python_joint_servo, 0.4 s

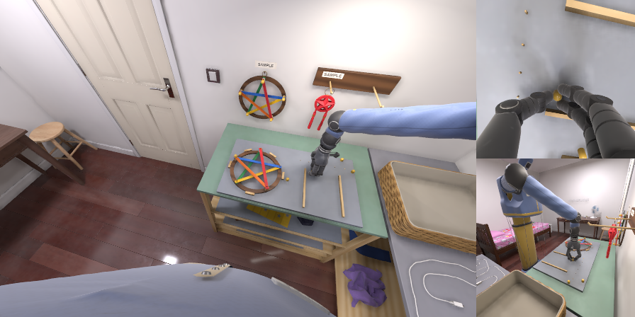R joints 88 30 -124 84 -55 1 -43, 814 -241 39, 0 -1 -100, -99 -14 0, 6, tips 0 -15 177, 15 13 178, -15 13 178. Torso joints 878. Base. Camera 132 14 888, 60 17 -78, 27 -96 0
arm.servo_j([1.537, 0.526, -2.170, 1.464, -0.964, 0.022, -0.751])
arm.gripper.move(0.006)
arm.move_thumb(0.000, -0.015, 0.177)
arm.move_index(0.015, 0.013, 0.178)
arm.move_middle(-0.015, 0.013, 0.178)
torso.move(0.878)
base.move(0.000, 0.000, 0.000)

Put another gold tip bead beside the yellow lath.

arm.servo_j([1.554, 0.535, -2.163, 1.484, -0.980, 0.024, -0.744])
arm.gripper.move(0.000)
arm.move_thumb(0.000, -0.009, 0.175)
arm.move_index(0.015, 0.009, 0.177)
arm.move_middle(-0.015, 0.010, 0.177)
